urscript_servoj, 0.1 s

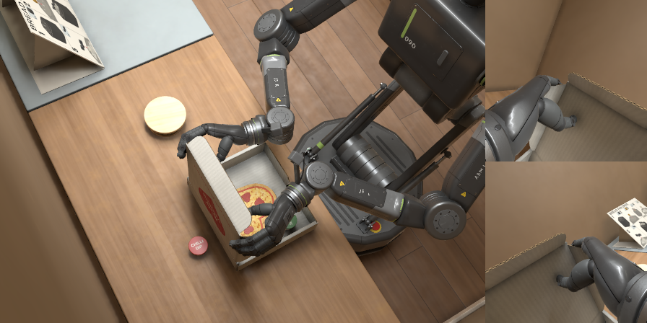R joints 49 18 -59 89 -37 -76 141, 660 -112 237, 93 23 -30, 33 -87 36, 44, tips 15 21 124, 21 84 125, 4 77 125, -12 75 122, -27 76 109. L joints 52 19 -61 85 -32 -61 142, 681 73 237, 85 -43 -30, -52 -77 -36, 50, tips 15 -17 124, 21 -85 125, 4 -78 126, -12 -77 121, -28 -79 109. Torso joints 309. Base. Camera 969 343 1464, -30 -29 -91, -80 60 7
servoj([0.8538, 0.3164, -1.0257, 1.5458, -0.6501, -1.3189, 2.4574]) # right
rq_move(137) # right
set_thumb([0.015, 0.021, 0.124]) # right
set_index([0.021, 0.084, 0.125]) # right
set_middle([0.004, 0.077, 0.125]) # right
set_ring([-0.012, 0.075, 0.122]) # right
set_little([-0.027, 0.076, 0.109]) # right
servoj([0.9057, 0.3345, -1.0587, 1.4851, -0.5660, -1.0606, 2.4735]) # left
rq_move(123) # left
set_thumb([0.015, -0.017, 0.124]) # left
set_index([0.021, -0.085, 0.125]) # left
set_middle([0.004, -0.078, 0.126]) # left
set_ring([-0.012, -0.077, 0.121]) # left
set_little([-0.028, -0.079, 0.109]) # left
set_torso([0.309])
set_base([0.000, 0.000, 0.0000])

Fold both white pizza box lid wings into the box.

servoj([0.8557, 0.2957, -1.0358, 1.5202, -0.6649, -1.3228, 2.4628]) # right
rq_move(177) # right
set_thumb([0.016, 0.023, 0.124]) # right
set_index([0.021, 0.077, 0.125]) # right
set_ring([-0.013, 0.074, 0.122]) # right
servoj([0.9030, 0.3165, -1.0644, 1.4680, -0.5796, -1.0644, 2.4813]) # left
rq_move(151) # left
set_thumb([0.016, -0.021, 0.124]) # left
set_index([0.021, -0.078, 0.125]) # left
set_middle([0.004, -0.077, 0.125]) # left
